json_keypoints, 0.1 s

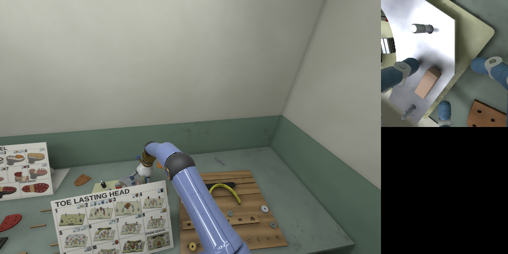R 613 323 57, -7 35 -93, 3 -93 -36, 72, tips 0 -43 147, 39 22 147, -38 22 147. Base. Camera 28 137 807, 82 -14 -56, -16 -99 0
{"arm": {"points": [621.0, 280.2, 168.7, 612.0, 365.4, 73.0, 614.4, 279.9, 40.4], "thumb": [0.0, -43.2, 146.7], "index": [38.6, 22.4, 146.6], "middle": [-37.6, 22.1, 146.5]}, "base": [0.0, 0.0, 0.000]}

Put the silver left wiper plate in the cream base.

{"arm": {"points": [620.2, 280.5, 177.9, 611.2, 364.4, 81.7, 613.5, 281.5, 50.1], "index": [37.1, 21.4, 146.6], "middle": [-37.0, 21.4, 146.5]}, "base": [-0.1, 0.0, 0.000]}
